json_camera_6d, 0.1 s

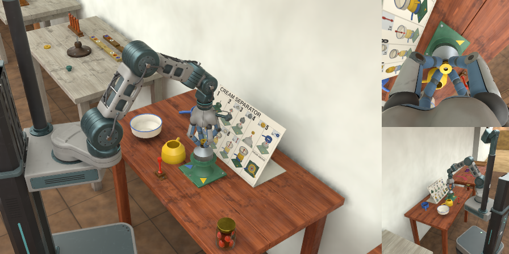R 51 54 1756, 0 82 57, -93 21 -30, 26, tips 0 -23 156, 22 0 157, 0 22 156, -21 0 156. Base. Camera 1216, 0 -82 -58
{"arm": {"position": [0.051, 0.054, 1.756], "rotation": [0.370, 0.533, -0.761, -0.929, 0.210, -0.304], "gripper": 0.026, "thumb": [0.000, -0.023, 0.156], "index": [0.022, 0.000, 0.157], "middle": [0.000, 0.022, 0.156], "ring": [-0.021, 0.000, 0.156]}, "base": [0.000, 0.000, 0.000]}

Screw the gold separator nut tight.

{"arm": {"position": [0.051, 0.053, 1.756], "rotation": [0.369, 0.533, -0.761, -0.930, 0.210, -0.303], "gripper": 0.018, "thumb": [0.000, -0.016, 0.154], "index": [0.011, 0.000, 0.152], "middle": [0.000, 0.012, 0.152], "ring": [-0.011, 0.000, 0.152]}, "base": [0.000, 0.000, 0.000]}
